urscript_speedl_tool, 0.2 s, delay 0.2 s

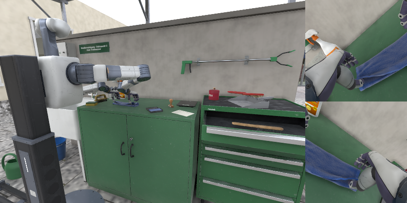R -192 294 1340, 15 96 25, 49 -29 82, 50, tips 15 14 124, 21 80 125, 4 80 125, -12 79 121, -27 82 109. L -372 295 1440, 15 96 25, -49 29 -82, 50, tips 15 -14 124, 21 -79 126, 4 -80 125, -13 -80 121, -27 -82 110. Base. Camera 340, 0 22 98, 100 2 0

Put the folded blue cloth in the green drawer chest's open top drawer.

speedl(in_tool([0.001, -0.076, -0.041, 0.30, -0.01, -0.01]), a=5) # right
rq_move(121) # right
set_thumb([0.000, 0.000, 0.000]) # right
set_index([0.000, 0.000, 0.000]) # right
set_middle([0.000, 0.000, 0.000]) # right
set_ring([0.000, 0.000, 0.000]) # right
set_little([0.000, 0.000, 0.000]) # right
speedl(in_tool([0.003, 0.079, -0.044, -0.33, -0.02, 0.00]), a=5) # left
rq_move(121) # left
set_thumb([0.000, 0.000, 0.000]) # left
set_index([0.000, 0.000, 0.000]) # left
set_middle([0.000, 0.000, 0.000]) # left
set_ring([0.000, 0.000, 0.000]) # left
set_little([0.000, 0.000, 0.000]) # left
set_base([0.000, 0.000, 0.00])
